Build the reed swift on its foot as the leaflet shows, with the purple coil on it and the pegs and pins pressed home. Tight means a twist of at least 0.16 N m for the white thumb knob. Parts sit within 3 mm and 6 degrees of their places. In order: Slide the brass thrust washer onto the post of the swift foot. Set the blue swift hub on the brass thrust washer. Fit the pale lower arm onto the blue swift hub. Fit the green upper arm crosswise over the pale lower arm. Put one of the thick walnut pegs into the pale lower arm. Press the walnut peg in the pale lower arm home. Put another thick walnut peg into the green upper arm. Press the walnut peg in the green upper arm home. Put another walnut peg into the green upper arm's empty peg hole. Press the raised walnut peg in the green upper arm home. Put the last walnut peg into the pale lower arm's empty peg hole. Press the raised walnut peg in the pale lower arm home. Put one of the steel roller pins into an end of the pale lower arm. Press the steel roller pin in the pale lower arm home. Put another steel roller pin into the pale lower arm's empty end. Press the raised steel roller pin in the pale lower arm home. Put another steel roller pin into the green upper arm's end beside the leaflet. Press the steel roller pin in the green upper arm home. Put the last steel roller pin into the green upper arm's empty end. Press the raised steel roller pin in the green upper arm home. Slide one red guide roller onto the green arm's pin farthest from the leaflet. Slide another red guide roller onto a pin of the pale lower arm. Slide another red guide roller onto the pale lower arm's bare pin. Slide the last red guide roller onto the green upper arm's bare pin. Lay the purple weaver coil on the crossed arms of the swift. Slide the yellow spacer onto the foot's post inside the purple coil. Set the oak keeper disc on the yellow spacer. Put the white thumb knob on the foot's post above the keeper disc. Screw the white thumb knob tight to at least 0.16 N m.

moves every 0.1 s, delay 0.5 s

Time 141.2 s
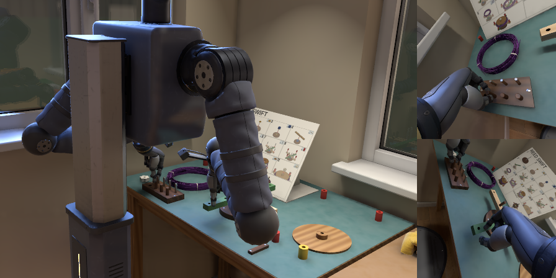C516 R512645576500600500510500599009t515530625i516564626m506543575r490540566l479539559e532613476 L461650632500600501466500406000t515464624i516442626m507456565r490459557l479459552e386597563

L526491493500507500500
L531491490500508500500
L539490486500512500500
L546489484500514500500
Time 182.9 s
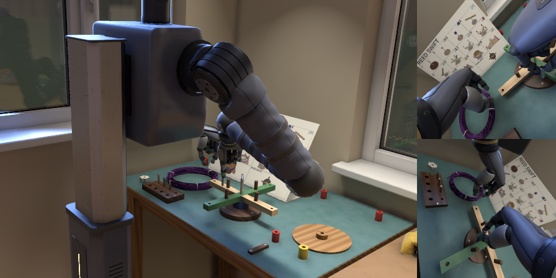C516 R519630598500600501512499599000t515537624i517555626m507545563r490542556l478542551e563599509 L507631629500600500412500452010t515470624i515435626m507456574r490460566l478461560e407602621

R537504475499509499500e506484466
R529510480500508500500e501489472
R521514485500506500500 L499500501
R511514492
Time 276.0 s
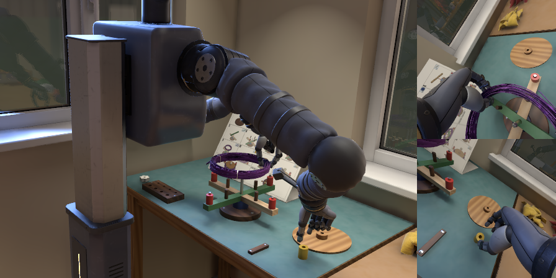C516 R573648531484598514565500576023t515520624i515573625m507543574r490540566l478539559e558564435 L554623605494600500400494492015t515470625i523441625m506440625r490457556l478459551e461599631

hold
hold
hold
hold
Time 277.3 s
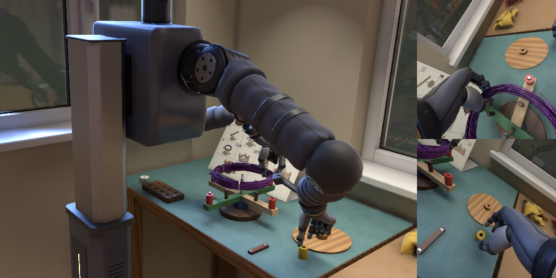C516 R573651531484598513565500576023t515520624i515573625m507543574r490540566l478539559e557566435 L557631601494600499400494495015t515470625i523441625m506440625r490457556l478459551e462601628

R500510500 L500513500
R500505500 L499513500
L500513500
L500511500
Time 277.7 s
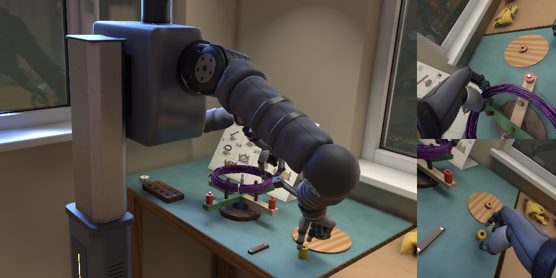C516 R573653531484598513565500576023t515520624i515573625m507543574r490540566l478539559e556568435 L557633601494600500400494494015t515470625i523441625m506440625r490457556l478459551e462602627

L500509500
R500500500 L499505500
hold
L500500500
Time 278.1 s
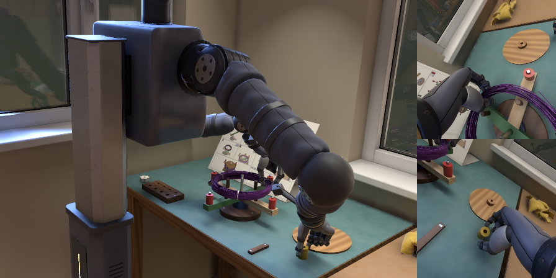C516 R573658531484598513566501575023t515520624i515573625m507543574r490540566l478539559e555572436 L556640601493600501400493494015t515470625i523441625m506440625r490457556l478459551e460603626

hold
L500500500
hold
hold
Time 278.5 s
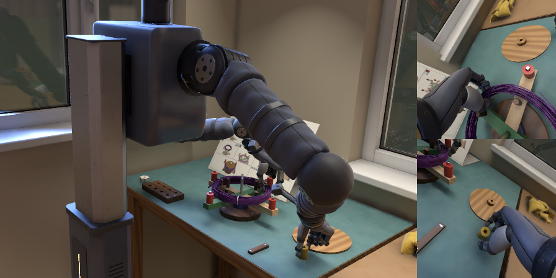C516 R573658531484598513566501575023t515520624i515573625m507543574r490540566l478539559e555572436 L556644601493600501400493494015t515470625i523441625m506440625r490457556l478459551e460604625

hold
Rt501505500i500496500 Lt501488497i500505499m500506498
Lt499500500i500501500m500501500
Rt500505500i500496500 Lt500501500i500499500m500499500
Rt500504500i500496500 Lt500502500i499497500m500497500
Rt500503500i500496500 Lt500503500i500496500m500496500
Rt500503500i500496500 Lt500506500i500491500m500492500r500501502l500501501
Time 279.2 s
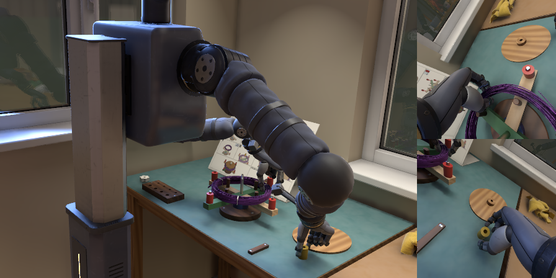C516 R573658531484598514566501575023t515520624i515573625m507543574r490540566l478539559e555572436 L556644601493600501400493494015t515470625i523441625m506440625r490457556l478459551e460604625

Rt500504500i500496500 Lt500507500i500490500m500491500r500500504l500502505
Rt500499500i499500500 Lt500504500r500501504
Rt500503499i500496499 Li500496500
Rt500508498i501492498m500500497r500500497l501500498 Lr500503504l501500502
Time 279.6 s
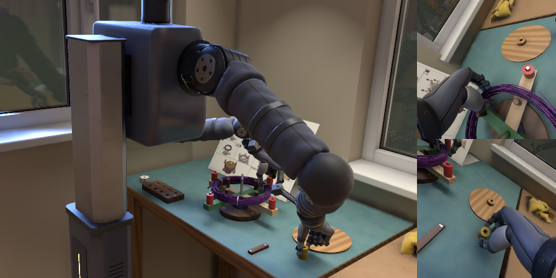C516 R573658531484598514566501575015t515526624i515569625m507543574r490540566l478539559e555572436 L556644601493600501400493494019t515473625i523439626m507438626r490457556l478459551e460604625

Rt501511497i502489497 Lr500502504
Rm500500497r500500497l501501497 Ll500500502
Rt501510497i501490497m500500497r500500497 Lr500500502l500500502
Rt501510498m500500497r500500497l501500498 Lr500500502
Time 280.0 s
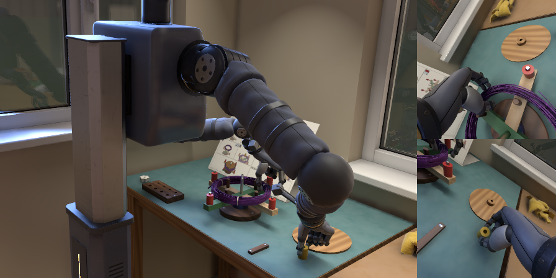C516 R573658531484598514566501575012t515528624i515566626m507543574r490540566l478539559e555572436 L556644601493600501400493494035t514479625i523429626m507429626r490458560l478461555e460604625

Rm500500497r500500497l500500498 Ll500500502
Rm500500497r500500497l500500498
Ll501500501
Rm500500497r500501498l500501498
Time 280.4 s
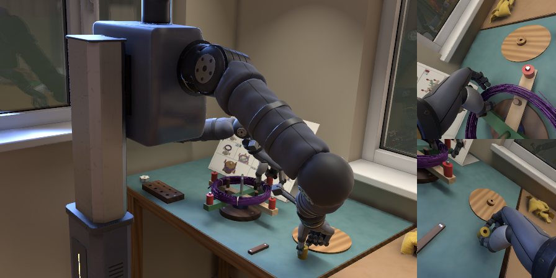C516 R573658531484598513566501575009t515529624i516564625m507543571r490540563l479539557e555572436 L556644601493600501400493494036t514479625i523428626m507428626r490460564l479461557e460604625

hold
R500497500 L500497500
R500492500m500501498r499501499l500501499 L500492500
R498486504500499500500 L499485501500500499500
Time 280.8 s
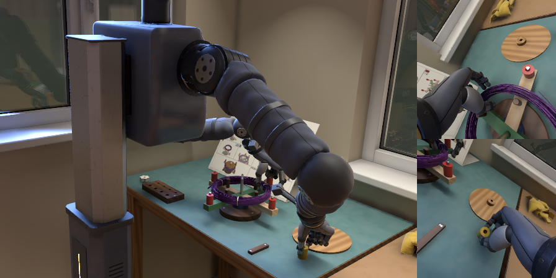C516 R573658531484598513566501575009t515529624i515564625m507543567r490540559l479540554e555572436 L556644601493600501400493494036t514479625i523427626m507428626r490460566l478461559e460604625

R495480510500496500500 L497477502500498499500
R491476519500492500500t502510497m500501500r500501499l500500499 L488475507500494500500
R487474529500489500500 L473481515500489500500e480499511
R484473536500488500500 L461489521500485500500e466501512
R481474540500487500500 L456494524501483499500
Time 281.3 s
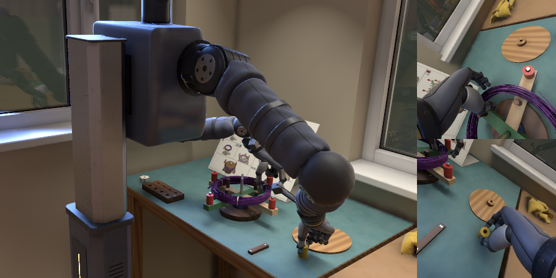C516 R573657531484598514566501575009t515529624i515564625m507543564r491541558l479541552e555571436 L556643601493600501400493494036t514479625i523427626m507428626r490460566l479461560e460604625

R479475541500486500500 L455497525501483499500
R480476541500486500500 L454500525501483500500
R480476542500487501500 L455501525500482500500
R480477543500487501500 L455502525500482500500
